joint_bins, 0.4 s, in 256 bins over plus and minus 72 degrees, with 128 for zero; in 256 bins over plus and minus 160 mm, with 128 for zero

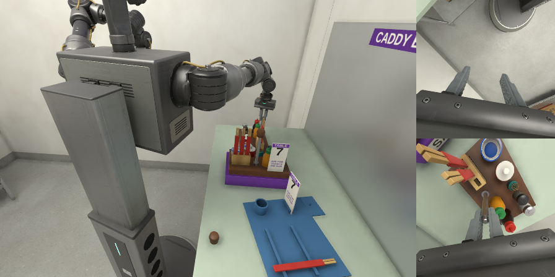R joints 89 12 -125 24 -73 31 112, 689 -342 1000, 0 0 -100, 8 100 0, 13. L joints 131 37 -111 130 -72 28 -119, 409 238 1220, 0 0 -100, -86 51 0, 60. Torso joints 857. Base. Camera -428 -483 1507, 78 35 -51, 41 -91 0

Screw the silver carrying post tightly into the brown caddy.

125 123 127 115 124 131 195 0 128 128 128 128 128 128 128 139 128 128 128 128
